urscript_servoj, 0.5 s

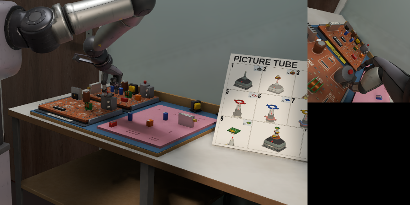R joints 129 56 26 131 43 59 -72, 442 -206 93, 0 0 -100, 94 -33 0, 26, tips 13 14 104, 12 66 105, 6 38 53, -8 36 47. Torso joints 742. Base. Camera -1088 -855 550, 91 29 -28, 31 -95 3
servoj([2.2526, 0.9843, 0.4619, 2.2865, 0.7475, 1.0291, -1.2494])
rq_move(174)
set_thumb([0.013, 0.014, 0.104])
set_index([0.012, 0.066, 0.105])
set_middle([0.006, 0.038, 0.053])
set_ring([-0.008, 0.036, 0.047])
set_torso([0.742])
set_base([0.000, 0.000, 0.0000])

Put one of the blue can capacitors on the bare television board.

servoj([2.6278, 1.4865, 0.2159, 2.1326, 0.8039, 1.2066, -1.5846])
rq_move(153)
set_thumb([0.013, 0.009, 0.104])
set_index([0.013, 0.070, 0.105])
set_middle([0.006, 0.036, 0.062])
set_ring([-0.008, 0.034, 0.055])
set_torso([0.741])
